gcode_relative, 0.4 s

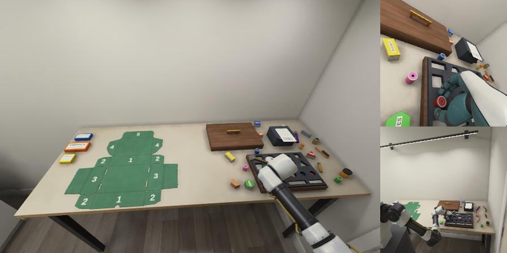R 408 -482 51, 0 0 -100, 76 -65 0, 28, tips 15 26 124, 24 68 126, 7 68 125, -10 40 64, -22 39 59. Base. Camera 74 -27 706, 75 -19 -63, -25 -97 0

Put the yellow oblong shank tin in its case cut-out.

G91 G1 X25.6 Y14.2 Z26.5 A0.1 B0.0 C-5.5 S38.1
M100 (thumb) 0.1 -6.1 0.0
M100 (index) 0.0 4.9 0.0
M100 (middle) 0.0 6.1 0.0
M100 (ring) 0.1 0.9 2.1
M100 (little) 0.8 0.0 1.3
